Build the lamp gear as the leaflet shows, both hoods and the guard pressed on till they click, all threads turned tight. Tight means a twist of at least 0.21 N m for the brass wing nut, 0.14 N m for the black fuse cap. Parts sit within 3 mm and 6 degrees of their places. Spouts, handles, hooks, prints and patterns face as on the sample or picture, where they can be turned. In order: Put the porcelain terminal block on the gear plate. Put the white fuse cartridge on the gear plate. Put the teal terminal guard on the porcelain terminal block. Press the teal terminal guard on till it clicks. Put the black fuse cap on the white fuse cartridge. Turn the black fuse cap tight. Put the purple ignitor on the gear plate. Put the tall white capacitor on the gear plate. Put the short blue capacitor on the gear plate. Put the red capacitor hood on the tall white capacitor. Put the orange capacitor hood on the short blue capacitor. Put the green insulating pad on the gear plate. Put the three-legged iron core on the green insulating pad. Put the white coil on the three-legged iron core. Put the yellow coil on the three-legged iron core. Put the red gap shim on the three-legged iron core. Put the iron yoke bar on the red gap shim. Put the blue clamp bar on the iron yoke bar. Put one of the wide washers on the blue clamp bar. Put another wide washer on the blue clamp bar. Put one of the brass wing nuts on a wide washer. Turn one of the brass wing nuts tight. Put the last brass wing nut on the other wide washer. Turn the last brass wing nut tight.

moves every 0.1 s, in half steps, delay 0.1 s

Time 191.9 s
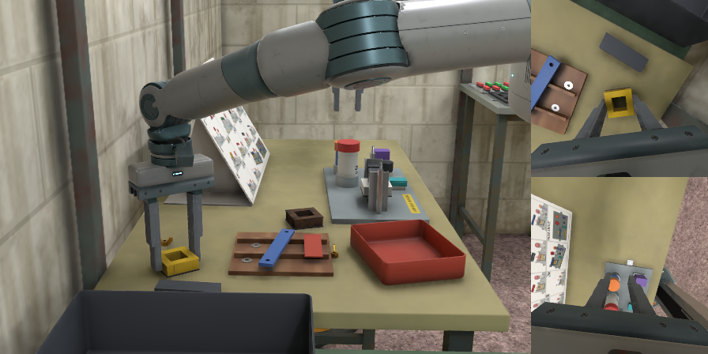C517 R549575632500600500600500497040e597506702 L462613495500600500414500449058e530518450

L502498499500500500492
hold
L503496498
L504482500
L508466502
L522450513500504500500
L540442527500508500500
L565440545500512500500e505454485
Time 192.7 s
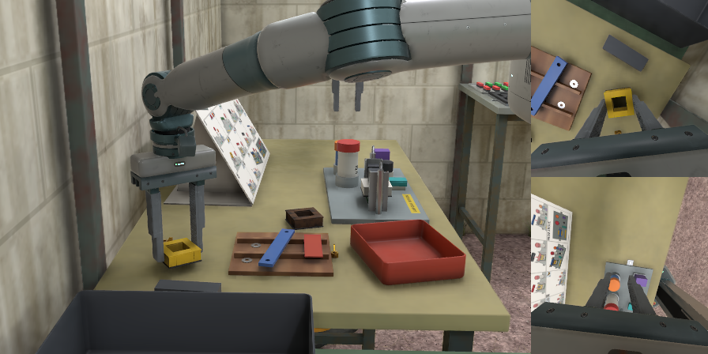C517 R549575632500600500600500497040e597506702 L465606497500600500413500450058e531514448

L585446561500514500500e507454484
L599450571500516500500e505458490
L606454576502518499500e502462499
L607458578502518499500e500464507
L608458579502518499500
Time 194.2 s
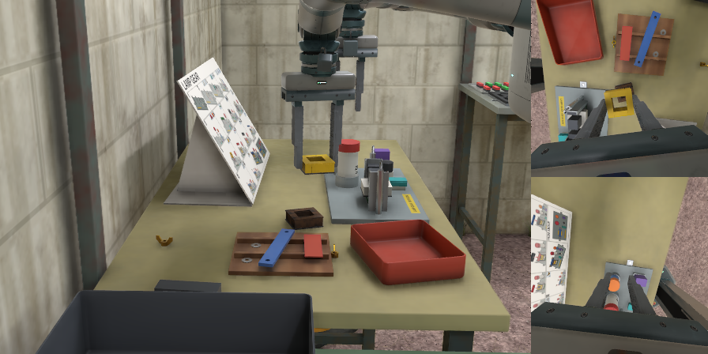C517 R550575632500600500600500497040e597506702 L526584545499600500401499483058e529493462

L607480585500516500500e493484600
L610488581500518500500e494490599
L608500568500520500500e497502595
L600512554502522499500e498508583
L581530533502520499500e498520562
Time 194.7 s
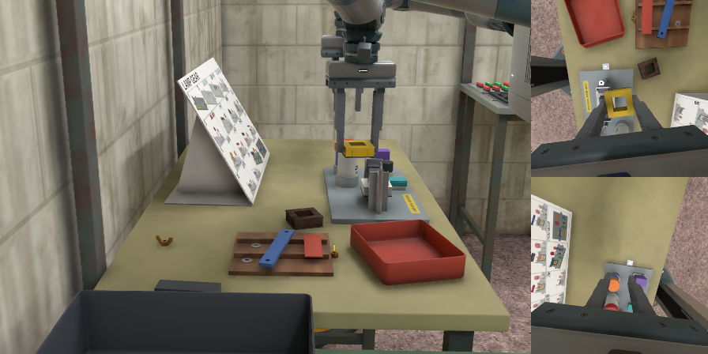C517 R550575632500600500600500497040e597506702 L548582562499600499400499496058e527489482

L556540520502514499500e497528546
L532540506e497532530
L515530502e497524514
L506516499500502500500
L503506498
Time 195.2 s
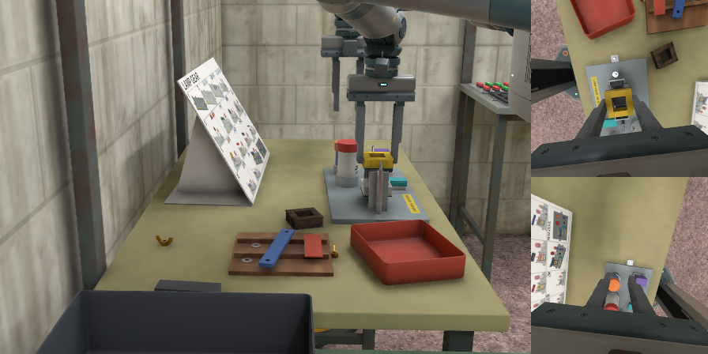C517 R549575632500600500600500497040e597506702 L557590566500600500400500504058e527494492

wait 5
L501498497
hold
hold
L501498497
L501500497
L501502497502500499500
L502506499
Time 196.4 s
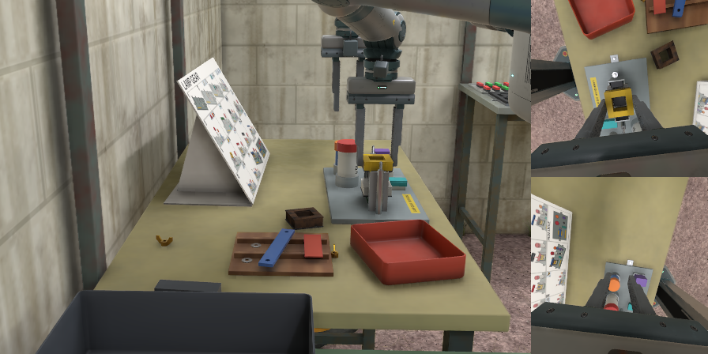C517 R550575632500600500600500497040e597506702 L557591566500600500400500504058e527495492

L502508499
L503510498
L502510496
L501512497
L501512497
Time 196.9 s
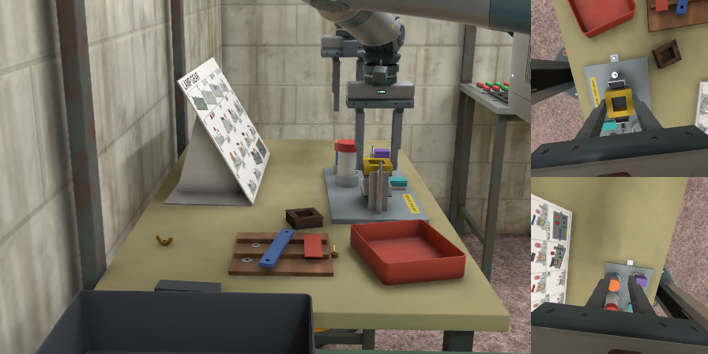C517 R550575632500600500600500497040e597506702 L557593566500600500400500504058e526497492

L502512499
L502512499
L502512499
L501512497
L502512496
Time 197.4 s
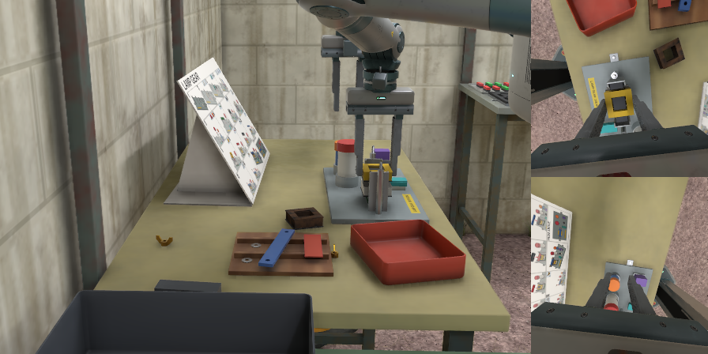C517 R550575632500600500600500497040e597506702 L557596566500600500400500504058e526500492

L501512497
L502510499
hold
hold
L502500499500500500510
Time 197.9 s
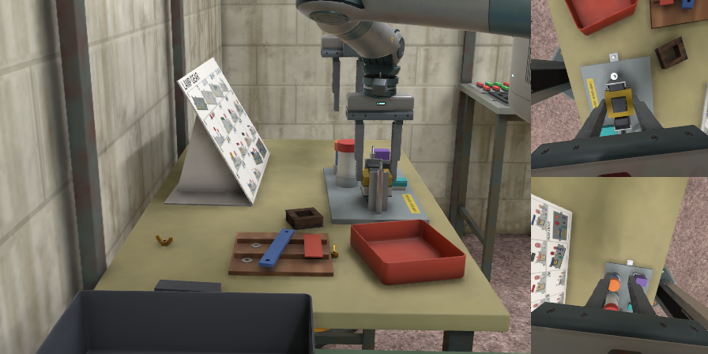C517 R550575632500600500600500497040e597506702 L557598566500600500400500504058e526501493

L501496497
L501482497
L502464496
L496448493500496500500
L485440483500490500500
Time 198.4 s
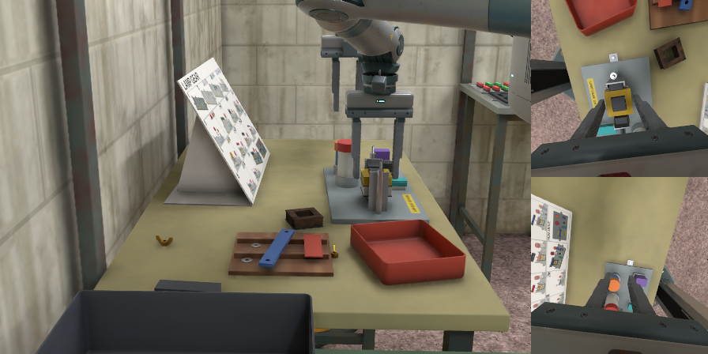C517 R549575632500600500600500497040e597506702 L557595566500600500400500504068e526498492

L463446469500480500500e503458447
L442456451500470500500
L424470431500460500500
L413478417500456500477
L409484403500454500500
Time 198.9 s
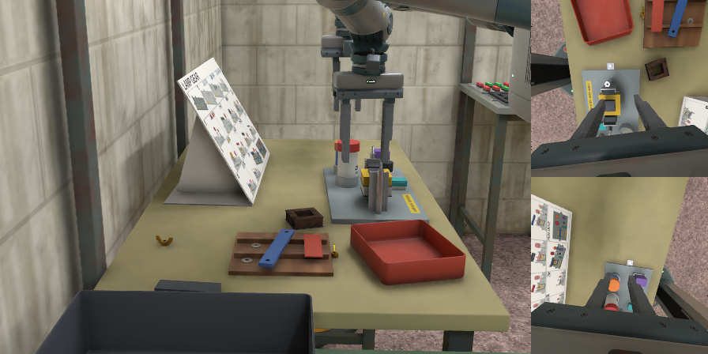C517 R550575632500600500600500497040e597506702 L548586559500600500401500489068e527492481

L409490396500454500500
L410494393500454500500
L411500390500454500500e525502390
L412504389498456501500
L411506388498458501500
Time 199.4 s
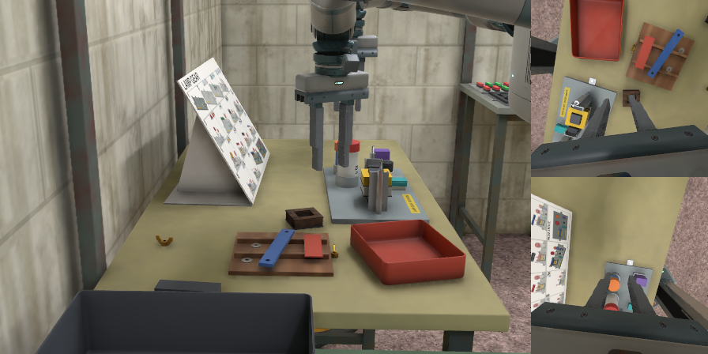C517 R550575632500600500600500497040e597506702 L529584538501600501410501457045e530492456

L412508389498458501500
L411512390498458501500
L411514390499456503500
L411516390499456503500e525518441
L411518390501456502500e523518449
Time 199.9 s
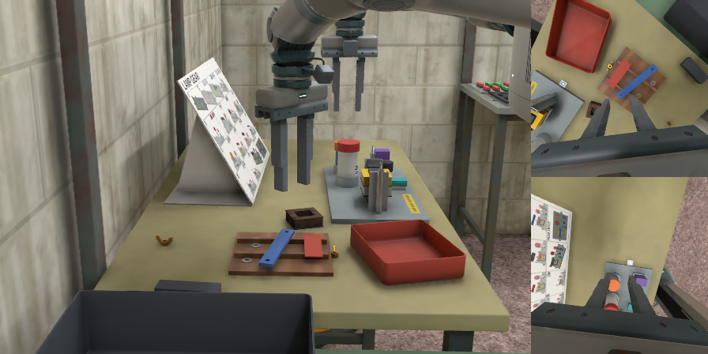C517 R550575632500600500600500497040e597506702 L510587515501600500428501431045e537494438

L410520393500456500500
L410522393500456500500
L410526393498456501500
L411528395499456503500
L412532397499456503500
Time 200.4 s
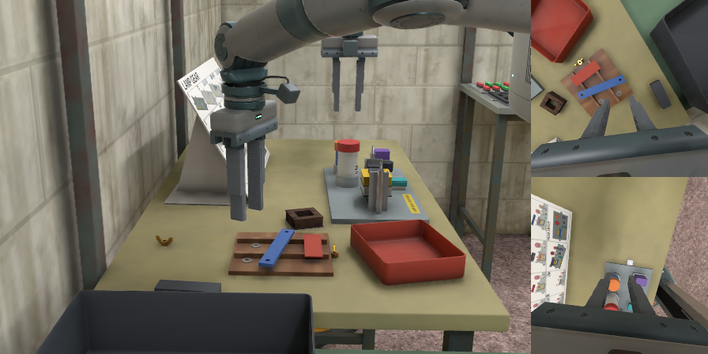C517 R550575632500600500600500497040e597506702 L489592490501600501457501410045e541500427

L414534400499458503500
L422538409498462501500
L439546429498470501500
L459550452498478501500
L478538476
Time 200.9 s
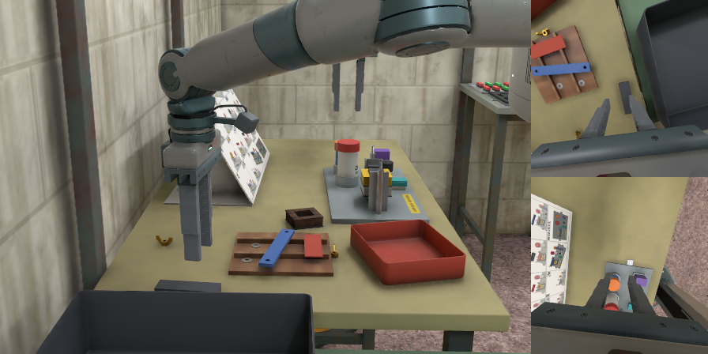C517 R549575632500600500600500497040e597506702 L472600472501600501483501401045e541508428

hold
hold
hold
hold
L502498499
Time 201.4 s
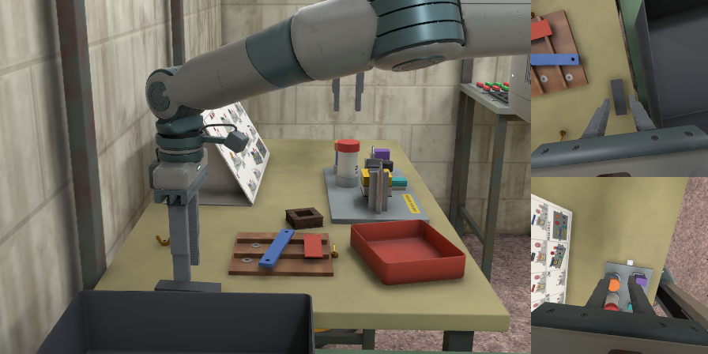C517 R550575632500600500600500497040e597506702 L470604470501600500486500401045e540510428

L502502499
L502508499e497504507
R499500491 L503512501501500502500e495504508
R497502476
R492506451
R485508425
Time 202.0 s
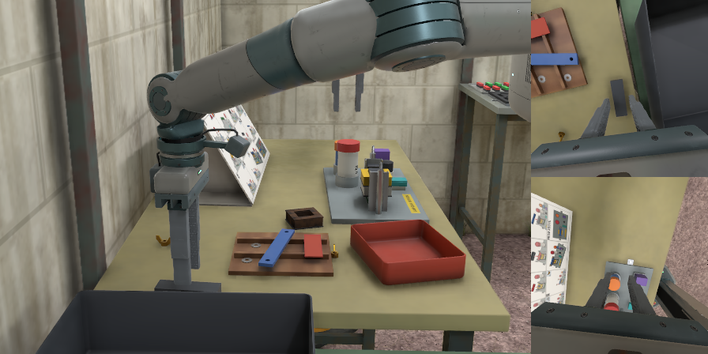C517 R549575630500600500600500496040e594506701 L470606470500600500486500401045e540510428

R478510401500502500500
R476514382e376492425
R471514370e368490409
R471516366
R472518365
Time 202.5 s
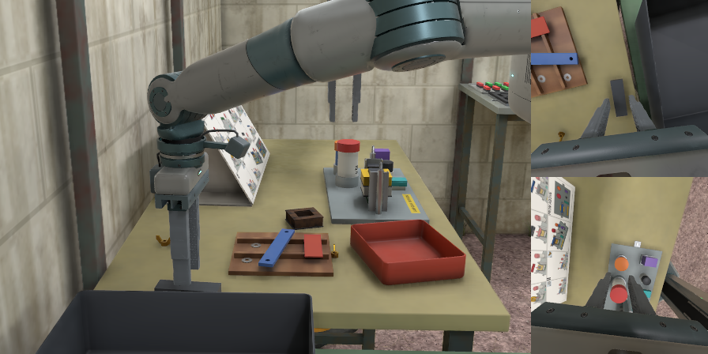C517 R545578611501600500600499496040e574504690 L470606470500600500486500401045e540510428

R472518365498502501500
R472518365
R472520365e403510378
R471520366
R471522366
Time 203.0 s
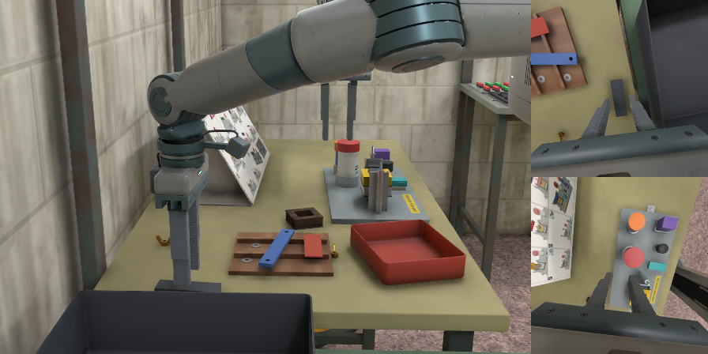C517 R537582580501600500600499495040e547506660 L470606470500600501486501401045e540510428

R470524369
R472522368499498503500
R472522368
R471522366e457518370
R470524369e465520367
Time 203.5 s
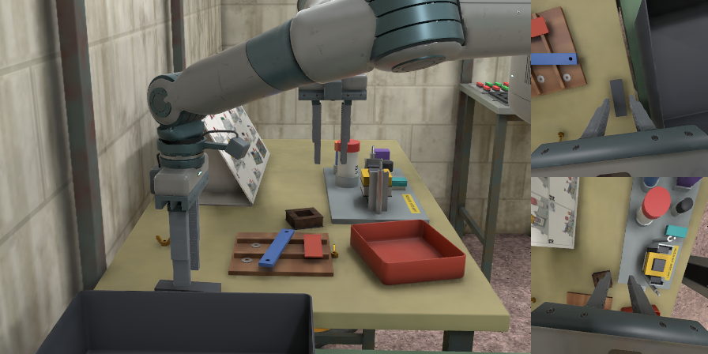C517 R531587551500600501600500495040e534510632 L470606470500600501486501401045e540510428

R470526369e471522370
R471528370498498501500e480522370
R471528370e488528367
R470528376e494528370
R471532382
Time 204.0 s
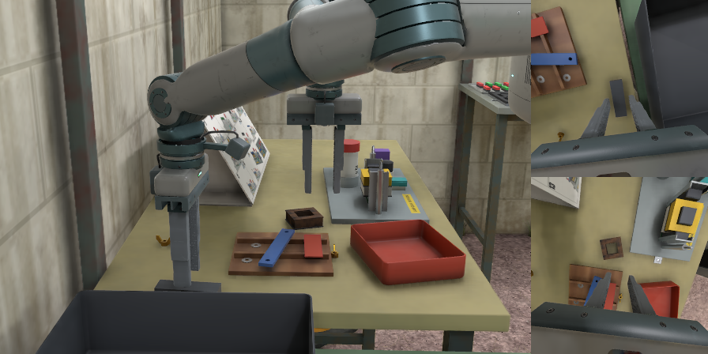C517 R524593523501600501600499496040e530514604 L470606469500600501486501401045e540509428

R476538402
R484546430
R491546461
R497538483
R500524496
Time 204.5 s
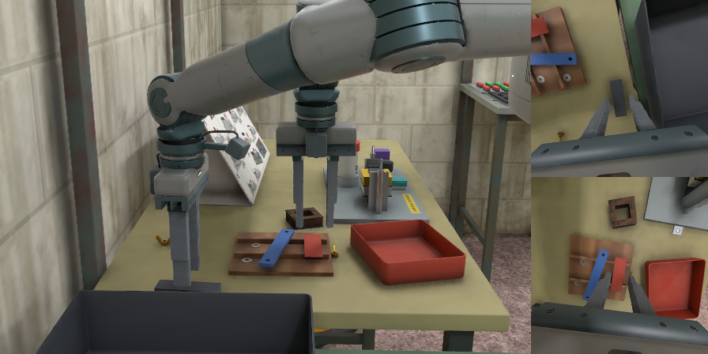C517 R520602506501600501600499496040e531521589 L470606469500600501486501401045e540509428

hold
R501504502
hold
hold
hold
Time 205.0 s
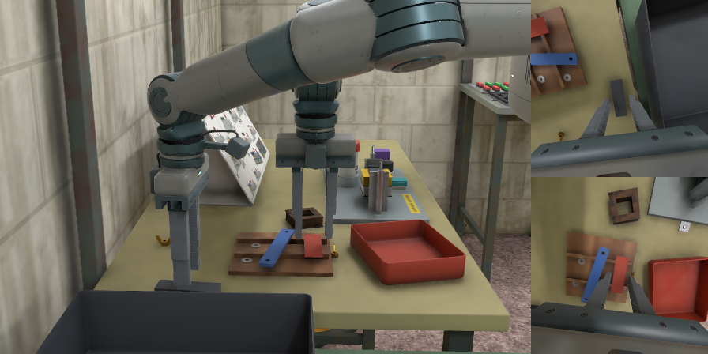C517 R520605506500600500600500496040e531522589 L470606469500600501486501401045e540509428

hold
hold
R503496505 L503496505
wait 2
R502498503
hold
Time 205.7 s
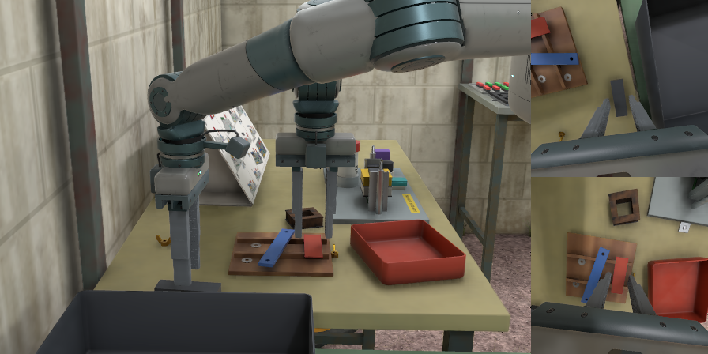C517 R520605506500600500600500496040e531522589 L470606470500600501486501401045e540509428

hold
R504512502
R504522502500502500500
R504528502
R501522502
hold
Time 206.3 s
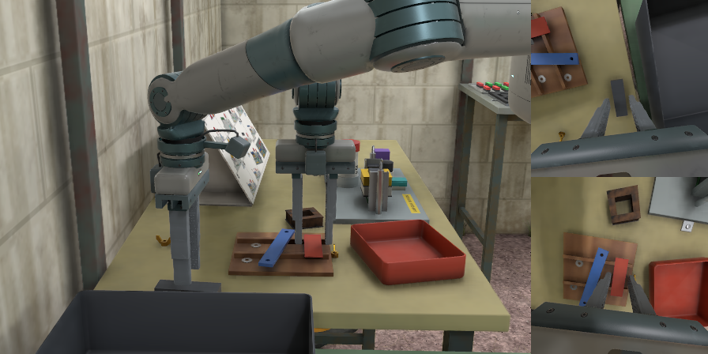C517 R520608506500600500600500495040e531524589 L470606470500600501486501401045e540509428

hold
hold
R503498501500500500487
hold
hold
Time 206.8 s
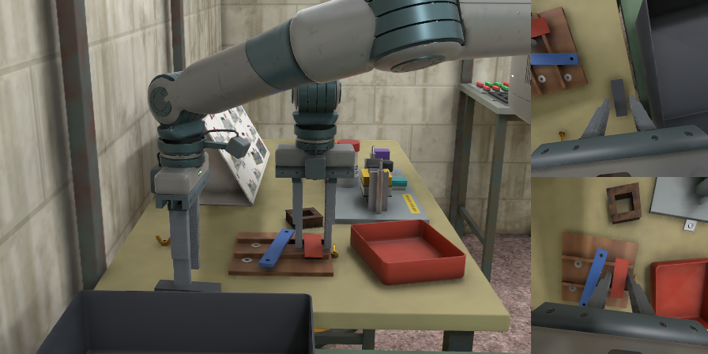C517 R520610506500600500600500495029e531525589 L470606470500600501486501401045e540509428

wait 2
R502498503498500501497
R502496503
R502482503
R506466506500500500500
R514448520
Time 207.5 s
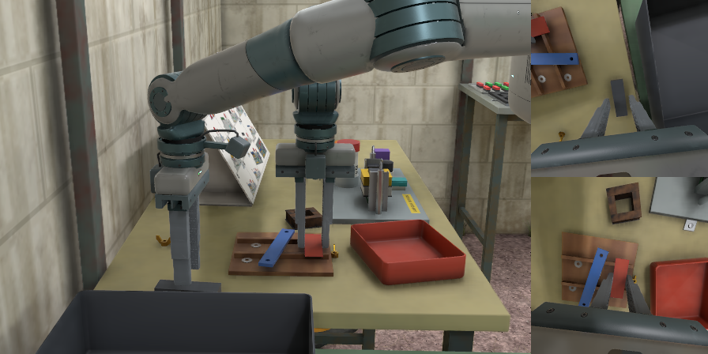C517 R520609506500600500600500495029e531525589 L470606470500600501486501401045e540509428

R525438538
R541432564
R554432586
R563436600
R567440607
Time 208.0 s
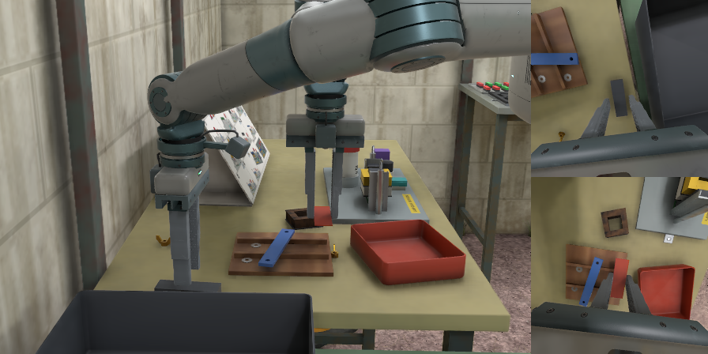C517 R526597515500600500600500495029e530517600 L470606470500600501486501401045e540509428

R570444609
R573446613
R573446613
R571448614
R572458616e529468606
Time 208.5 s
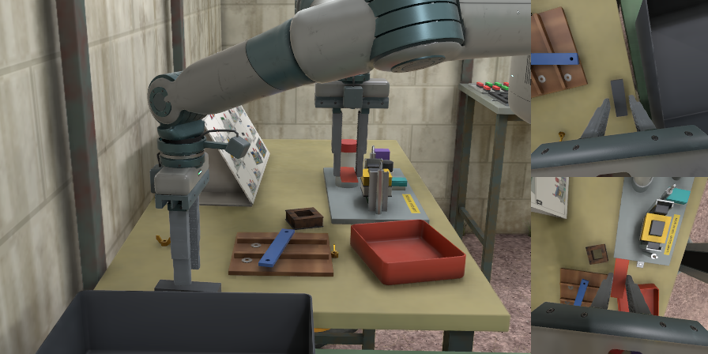C517 R540585538499600499600501495029e532508622 L470606470500600501486501401045e540509428

R572472616e533476606
R569492608
R561510594
R547532570
R531544547
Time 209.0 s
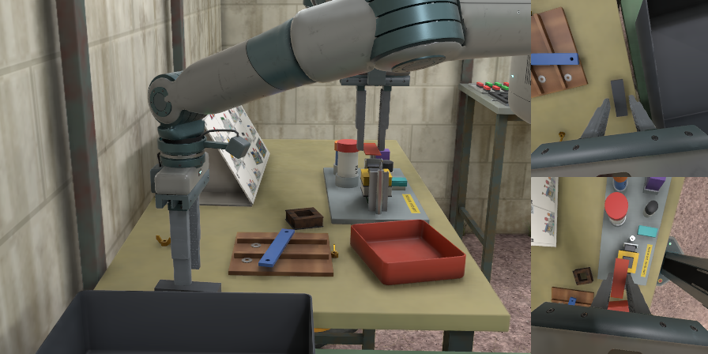C517 R553581560499600499600501495029e538504643 L470606470500600501486501401045e540510428

R517544525
R509534511
hold
R503508501
hold
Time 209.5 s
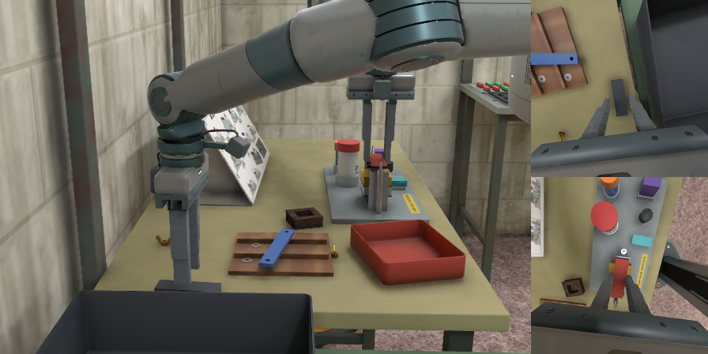C517 R557589566500600500600500495029e540511648 L470606470500600501486501401045e540510428

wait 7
R503500501
hold
hold
hold
R503500501
R503504501
R503508501
